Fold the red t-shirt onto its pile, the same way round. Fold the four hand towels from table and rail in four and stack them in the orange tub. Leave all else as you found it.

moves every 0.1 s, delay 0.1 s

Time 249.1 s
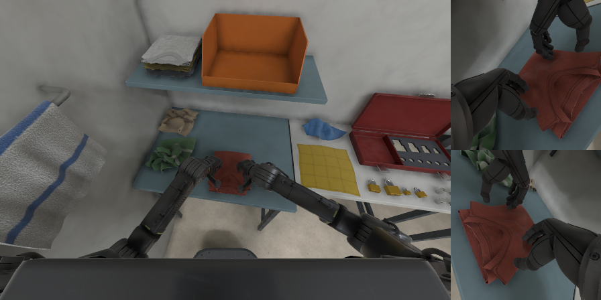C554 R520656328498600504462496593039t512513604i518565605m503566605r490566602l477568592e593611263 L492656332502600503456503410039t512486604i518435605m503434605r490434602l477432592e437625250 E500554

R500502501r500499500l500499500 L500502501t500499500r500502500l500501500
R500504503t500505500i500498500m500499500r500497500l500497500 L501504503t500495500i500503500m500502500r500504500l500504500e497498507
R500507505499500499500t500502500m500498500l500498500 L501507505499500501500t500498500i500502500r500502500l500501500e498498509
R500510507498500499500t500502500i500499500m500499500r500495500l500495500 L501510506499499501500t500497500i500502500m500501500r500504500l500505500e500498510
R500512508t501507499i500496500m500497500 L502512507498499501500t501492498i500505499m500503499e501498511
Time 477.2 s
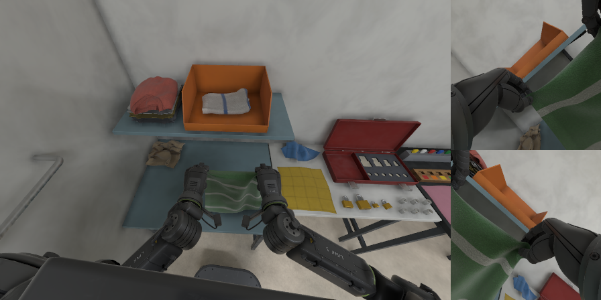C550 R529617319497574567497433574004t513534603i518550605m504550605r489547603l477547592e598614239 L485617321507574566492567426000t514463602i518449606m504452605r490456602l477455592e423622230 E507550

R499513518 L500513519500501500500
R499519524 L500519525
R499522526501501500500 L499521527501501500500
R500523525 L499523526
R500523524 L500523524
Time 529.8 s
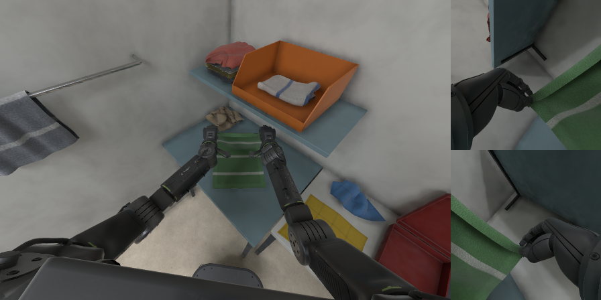C550 R545641391501572569502431572000t513536602i518549605m504548605r489544602l477546592e556616270 L489641392501572569499569428000t513463603i519450606m503453605r489458602l477457592e444615284 E507550

Rr500499500
Rt501512495m500496498
R501498499
hold
hold
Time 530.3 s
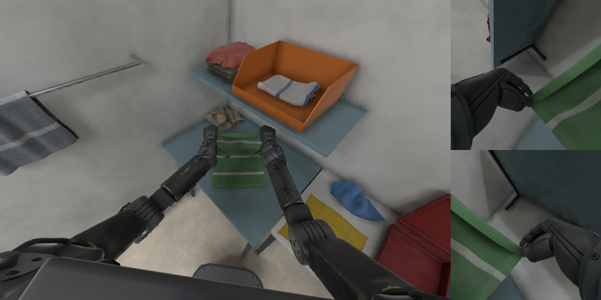C550 R545640391501572569502431572000t513536603i518549605m503548605r489543602l477545592e556616270 L489641392501572569499569428000t513463603i519450606m503453605r489458602l477457592e444615284 E507550

hold
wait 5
R500497495 L500497494
R499495491 L499495489
R498492485500499500500 L498492482500499500500
R497492480500498500500 L498491477500498500500
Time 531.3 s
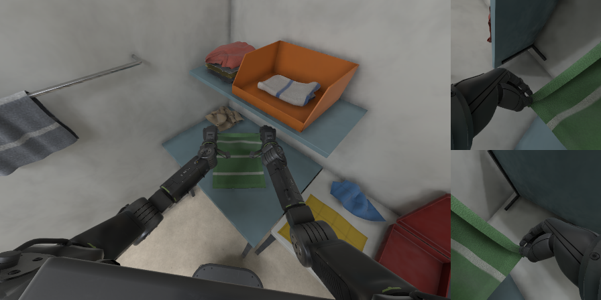C550 R545639389501572569502431572000t513536603i518549605m503548605r489543602l477545592e558617268 L489640389501572569499569428000t513463603i519450606m503453605r489458602l477457592e443616282 E507550

R497492477499497499500 L498492473499497500500
R497495475499497500500 L499494472
R498498474 L499497471499498500500
R499501473499498500500 L500501471499499500500e490507483
R501504472 L500504471
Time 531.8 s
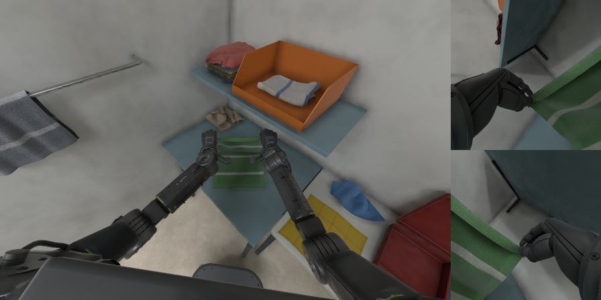C550 R544638381499573569499431573000t513536603i518549605m503548604r489543602l477545592e564619262 L488638380499573568501569427000t513463603i519450606m503453605r489458602l477457592e440619276 E507550

R501506471499500500500e512508477 L501506471499500500500
R502509471499500500500e509508476 L502509471
R502510471 L502510471499500500500
R502512472499500500500 L502511473
R502512474499500500500 L502512474499500500500
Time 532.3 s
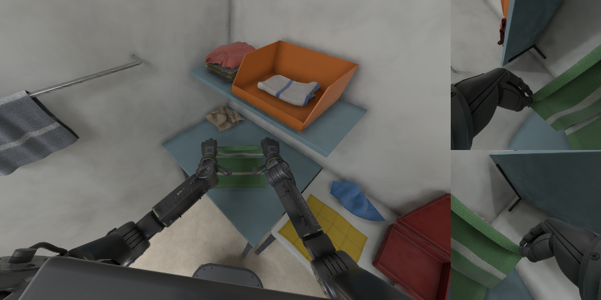C550 R545641369499574568499432574000t513536603i518549605m503548604r489543602l477545592e569623251 L489641368499574567501567426000t513463603i519450606m503453605r489458602l477457592e436622267 E507550

R502514475499500500500 L502514475499500500500
R502516476498500500500 L502517476498500500500
R502518477 L502518477
R501520478498500500500 L501520478498500500500
R501521479 L501521479498500500500
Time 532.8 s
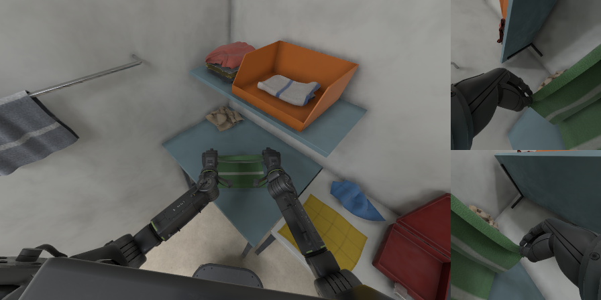C550 R545647360499575566499434575000t513536603i518549605m503548604r489543602l477545592e569625243 L490647360499575566501566425000t513463603i519450606m503453605r489458602l477457592e436624261 E507550

R500522480498500500500 L501521480
R501522481 L501522481e498502489
R500523482 L500523482
R501523483 L500524483
R500524484m500496499 L500524484
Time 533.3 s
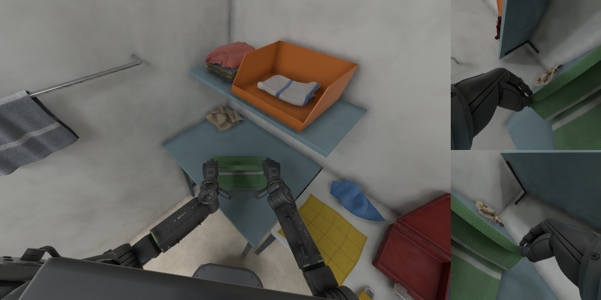C550 R546657353499576565499435576000t513536603i518549605m503548604r489543602l477545592e564627234 L490657352499576565501565424000t513463603i519450606m503453605r489458602l477457592e435625255 E507550

R500521486 L500521487
R500517490 L500517489
R500511493i499489496l500499500 L500511493
hold
hold
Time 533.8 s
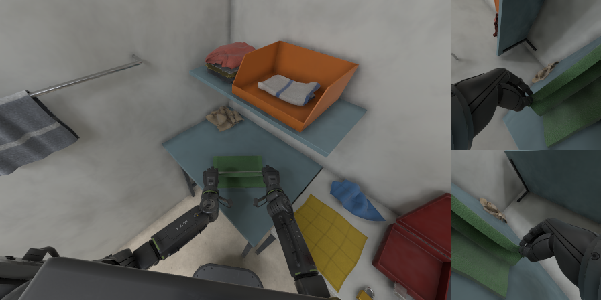C550 R546663349499576565499435576000t513536603i517549605m503548605r489543602l477545592e558628231 L490664348499576565501565424000t513463603i519450606m503453605r489458602l477457592e436626253 E507550

Rm500496498
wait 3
R500502498 L500502498
R500505496 L500504496
R500509493 L500508493499500500500
R500511491 L500511491
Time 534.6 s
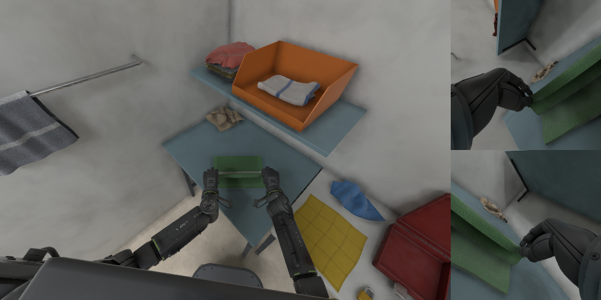C550 R546664348499576565499435576000t513536603i517549605m503547605r489543602l477544592e557628231 L490664348499576565501565424000t513463603i519450606m503453605r489458602l477457592e436626253 E507550

R500513490 L500513489
R499513489 L500513488
R500514488 L499513488
R500514488 L500513488
R500511490 L500511490
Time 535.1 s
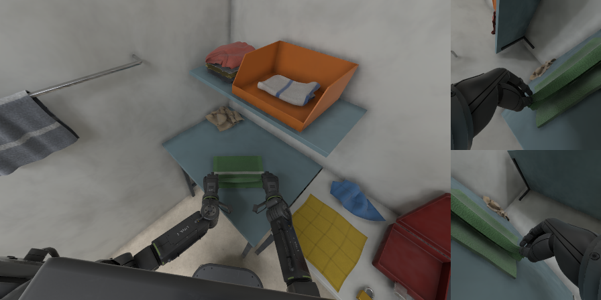C550 R546670345499576565499435576000t513536603i517549605m503547605r489543602l477544592e551628228 L490669344499577564501564423000t513463603i519450606m503453605r489458602l477457592e436626251 E507550

R500509491 L500509491
hold
R500503496
hold
hold
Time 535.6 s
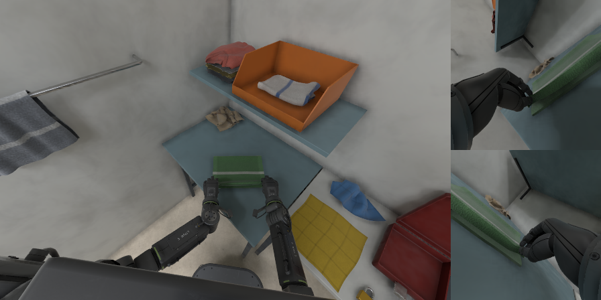C550 R546673342499576565499435576000t513536603i517549605m503547605r489543602l477544592e547628227 L490673341499577564501564423000t513463603i519450606m503453605r489458602l477457592e437627249 E507550

hold
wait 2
R500499501t502511496i500490497 L500499500t501489495i498511496m501504498r500499500l500499500
R500498502t501504498i500495498m501499499r500504500l499504500 L500499502t500496499i499507498m501501499r500496500l500496500
R500497503t500495501i500501499m501503500r500508500l500505500 L500498503t500506501i499501499m500498500r500492500l500493500
R500497503t500493502i500502500l499507500 L500497504t500508501i500500499m500497500r500492500
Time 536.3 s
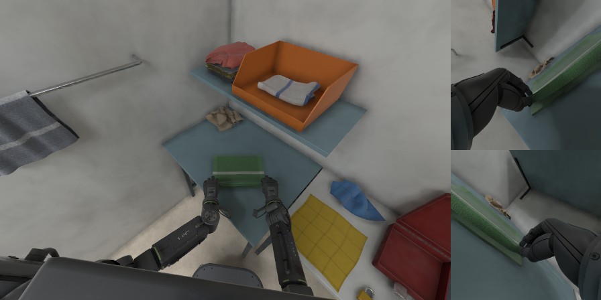C550 R546673343499576565499435576001t513535603i517548605m503549605r489546602l477547592e547628228 L490673342499577564501564423000t513464603i518450606m504452605r489455602l477453592e437627250 E507550

R500497503t500489501i500506500m500506500r500508500l500506500 L500497504t500512501i499496499m500494500r500491500l500494500
R500497503t500493501i500504501m500503501r500504500l500506500 L500497503t500507501i500498500m500497500r500497500
Rt500493500i500505500m500505500r500505500l500507500 L500497502t500507500i500494500m500495500r500494500l500493500
R500497501t500498500i500502500m500502500r500503500l500504500 L500497501t500503500i500497500r500497500
Rt500495500i500505500m500505500r500505500l500506500 L500497501t500505500i500494500m500495500r500494500l500493500
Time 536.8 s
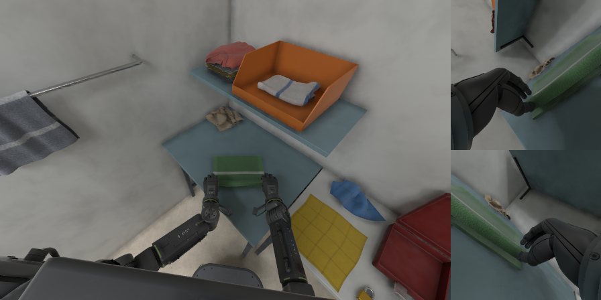C550 R546672344499576564499436576018t513524604i517554605m504555605r489555602l476556592e548628228 L490672343499577564501564423018t513476604i518446605m503446605r489445602l476444592e437626250 E507550

R500497500t500498500i500502500m500502500r500502500l501502500 L500497500t500502500i500497500m500497500r500497500l500497500
R500497498t500496500i500504500m500503500r500503500l501504500 L500497498t500503500i500497500m500497500r500496500l500497500
R500497496r500502500 L500497496m500498500
R500498491 L500497491
R500498486 L500498487
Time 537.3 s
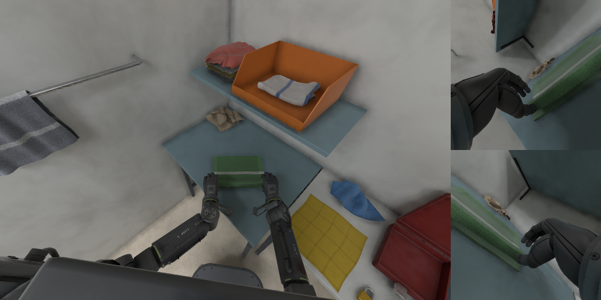C550 R546671343499576565499435576025t513520604i517558605m504558605r489558602l477561592e549628228 L490671343499577564501564423025t513479604i518442605m503442605r489441602l476440592e437626250 E507550

R500498481 L500498481
R500498478 L500498477
R500499478 L500498478
R501499481 L500499481
R501498488
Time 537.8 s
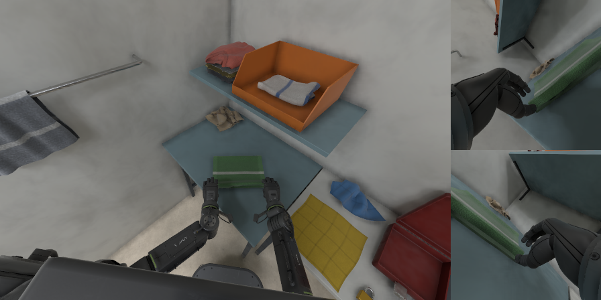C550 R546671336499576565499435576026t513520604i517559605m504558605r489559602l477561592e549628221 L490670335499577564501564423025t513479604i518442605m503442605r489441602l476440592e435627245 E507550

L501500493
hold
hold
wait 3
R499500499
R499501499
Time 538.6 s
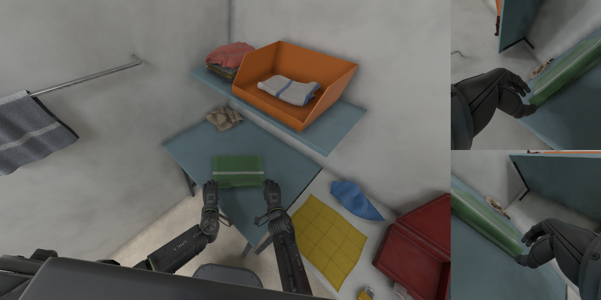C550 R546671334499576565499435576026t513520604i517559605m504558605r489559602l477561592e549627218 L490670333499577564501564423025t513479604i518442605m503442605r489441602l476440592e434627243 E507550

hold
R500500499
hold
hold
R501494498498500500500t500499500i500501500m500502500r500501500l500501500 L500495498498500500500t500502500i500498500m500498500r500499500l501498500
R501489497496500500500t500497500i500503500m500503500r500503500l500503500 L500490496496500500500t500504500i500497500m500497500r500497500l501496500
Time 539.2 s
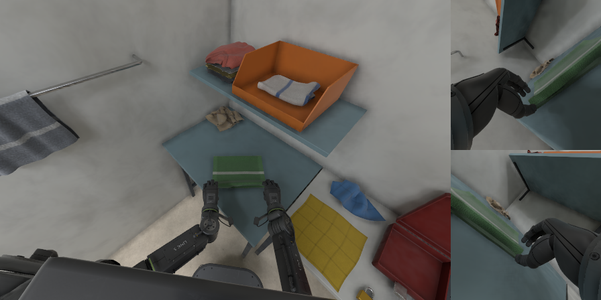C550 R546671334499576564499436576026t513520604i517559605m504558605r489559602l477561592e549627219 L490670333499577564501564423025t513479604i518442605m503441605r489440602l476440592e434627243 E507550

R501482494494500500500t500496500i500504500m500504500r500504500l500504500 L500483493494500500500t500504500i500496500m500496500r500497500l500496500
R500477491492500500500t500497500i500502500r500503500l500503500 L500477491492500500500
R499473489491500500500t500495500i500504500m500504500r500504500l500504500 L500474489491500500500t500504500i500496500m500496500r500496500l500496500
R499473488490500500500t500497500i500502500r500502500l500502500 L500473490491500500500r500497500l500497500
R499477489491499500500t500496500i500504500m500504500r500504500l500504500 L500477491492500500500t500504500i500496500m500496500r500496500l500496500
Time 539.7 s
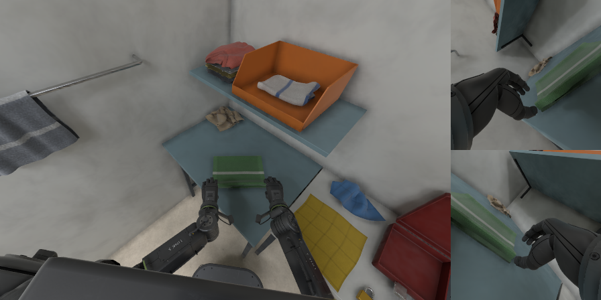C550 R546662331500583556499444583037t512514604i517564605m504564605r489564602l477566592e569626217 L490662330499583555501555417037t512485604i518436605m503436605r489435602l477434592e432626240 E507550

R499482491492499500500 L500481492493500500500
R499488494 L500488495
hold
hold
hold
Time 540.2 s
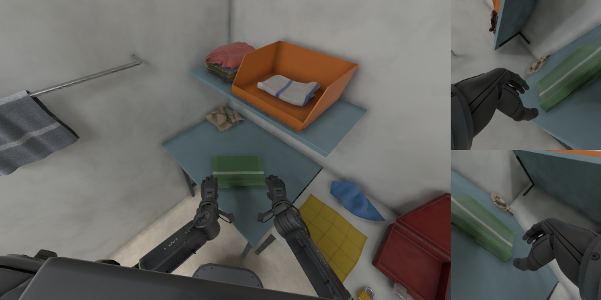C550 R546657329499587550499450587042t512512604i517566605m504567605r489567602l477569592e577624218 L490658328499587550501550413042t512487604i518434605m503433605r489433602l477431592e431626239 E507550

L499499499
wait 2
B501505494
B503514483
B504523471
B506532461
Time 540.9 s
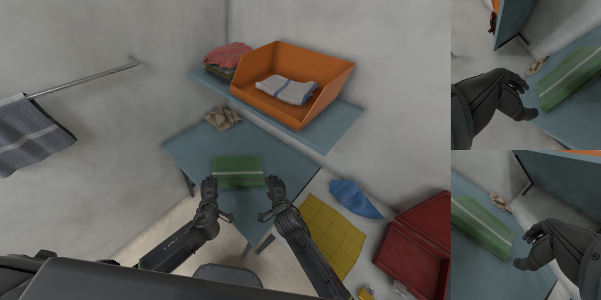C550 R545657329499587550499450587042t512512604i517566605m504567605r489567602l477569592e574624218 L489657328499587550501550413042t512487604i518434605m503433605r489433602l477431592e428626241 E507550

B508540451
B511547442
B512552435
B513557430
B514560426
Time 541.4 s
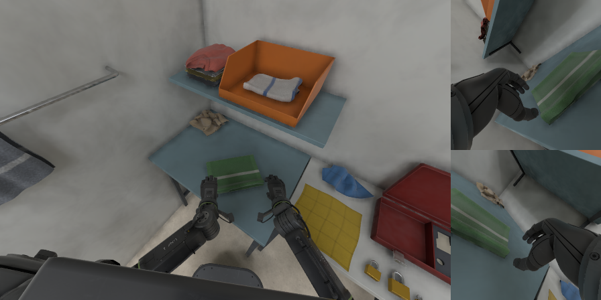C550 R546657329499587550499450587042t512512604i517566605m504567605r489567602l477569592e573624217 L490657328499587550501550413042t512487604i518434605m503433605r489433602l477431592e428626242 E507550

B515561423
B515561423
B514560425
B514557428
B513553434
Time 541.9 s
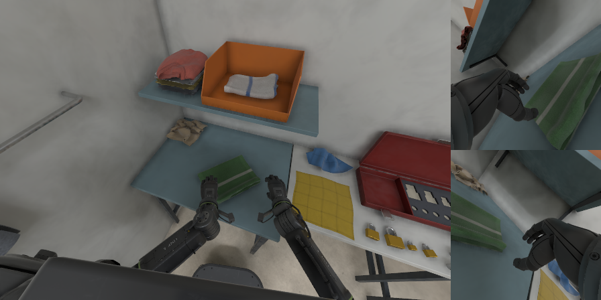C550 R546657329499587550498450587042t512512604i517566605m504567605r489567602l477569592e575624217 L490657328499587550501550413042t512487604i518434605m503433605r489433602l477431592e429626242 E507550

B511548441
B508541449
B507533459
B505524470
B503515481
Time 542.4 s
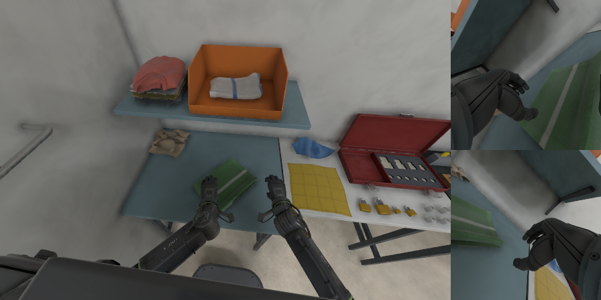C550 R547657329499587550498450587042t512512604i517566605m504567605r489567602l477569592e577624218 L491657328499587550502550413042t512487604i518434605m503433605r489433602l477431592e431626240 E507550

hold
hold
hold
hold
hold
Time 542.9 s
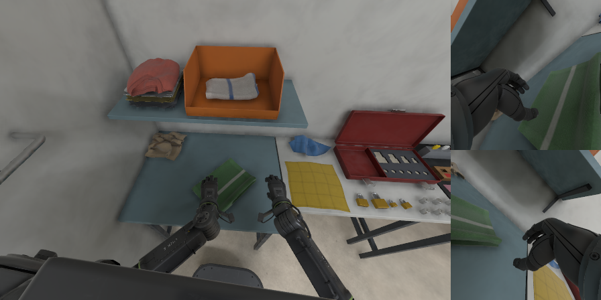C550 R546657329499587550499450587042t512512604i517566605m504567605r489567602l477569592e577624218 L490657328499587550501550413042t512487604i518434605m503433605r489433602l477431592e431626239 E507550

hold
hold
hold
hold
R499499499498500500500 L500499501497501500500
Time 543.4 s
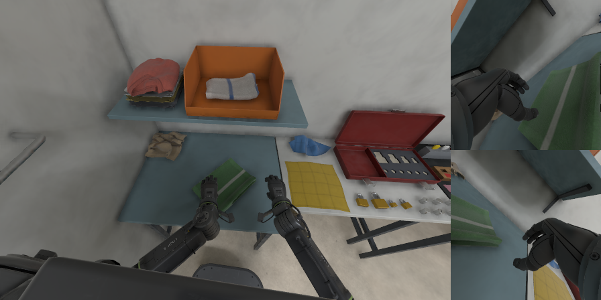C550 R546657329499587550498450587042t512512604i517566605m504567605r489567602l477569592e577624218 L490657328499587550501550413042t512487604i518434605m503433605r489433602l477431592e431626239 E507550

R497499498496501500500t500499500i500501500 L500499503494502501500t500501500r500499500
R495498498493502500500 L501498506490504501500
R493498498491502500500m500501500r500501500 L502498509487506501500i500499500l500499500
R492498499490502500500 L503497511485507501500
R490498499489502500500l500501499 L502497512483507502500m500499500
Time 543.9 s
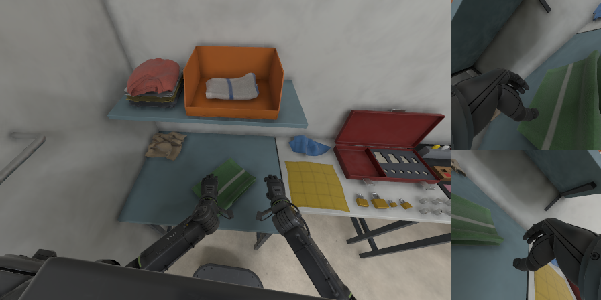C550 R545657328500590545500455590043t512512604i517567605m504567605r489567602l477569592e578624220 L490657330500591542498542409043t512488604i518433605m503433605r489432602l477431592e430626243 E507550

R489498499489503501500 L502497513483507502500
R488498499488503501500t500499500i500501500 L501498513483507502500t500501500r500499500
R487498499488503500500l500501500 L501498514483507501500
R486498500488502500500r500501500 L501498515483508501500i500499500l500499500
R485499500489502500500 L502498516483508501500
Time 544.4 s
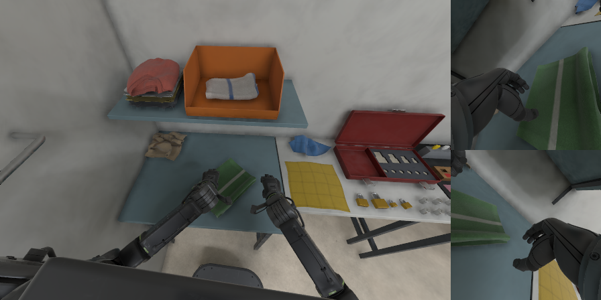C550 R540657328501596529504471596044t512511604i517568605m503568605r489568602l477570591e575625227 L491657335501598518487517402044t512489604i518433605m503432605r489432602l477430592e430624257 E507550

R485499501489503501500 L501498516484509502500
R484500501491506501500 L500498516487511502500
R484500502493508501500 L499499516492513502500
R487500500 L499499512496511501500
hold
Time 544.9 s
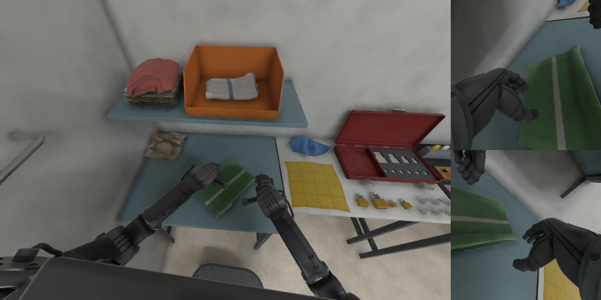C550 R535657328501599517510483598044t512511604i518568605m503568605r489569602l477570592e569627232 L492657340499600500475500403045t512489604i518432605m503432605r489432602l476430592e430621267 E507550

R497499499499502500500
hold
hold
hold
R493502501498503501500 L498502506499506500500
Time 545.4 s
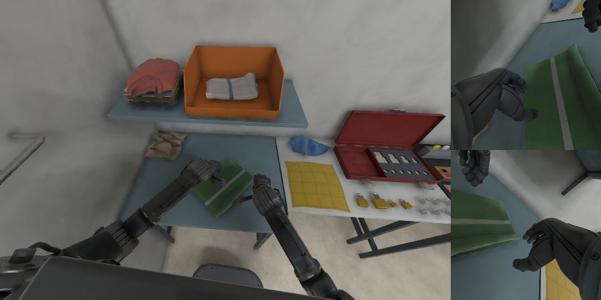C550 R533657328502599514513486598044t512511604i518568605m503568605r489569602l477570592e566627233 L491657342499600499469498405045t512489604i518432605m503432605r489432602l476430592e429620269 E507550

R485504502497506501500e483501510 L496504513497511501500
R479506503496509501500 L493506519496516501500
R477507503495510501500 L492507522497517501500
R476508504495511501500 L491507522497518501500
R476508504495511501500 L492507520497518501500
